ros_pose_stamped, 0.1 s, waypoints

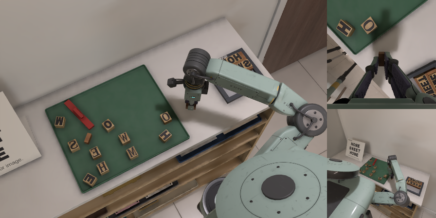R 571 -172 83, 0 1 -100, 71 -70 -1, 14. Base. Camera 147 267 1226, 36 -27 -89, -61 -79 -1
pose: {position: {x: 0.5706, y: -0.1717, z: 0.0832}, orientation: {x: -0.923, y: -0.385, z: -0.001, w: 0.004}}
gripper: {position: 0.0140}
base: {forward: 0.0000, left: 0.0000, turn_left: 0.000}

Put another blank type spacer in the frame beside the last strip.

pose: {position: {x: 0.5634, y: -0.2357, z: 0.0812}, orientation: {x: -0.957, y: -0.291, z: -0.001, w: 0.004}}
gripper: {position: 0.0000}
base: {forward: -0.0006, left: -0.0005, turn_left: 0.000}
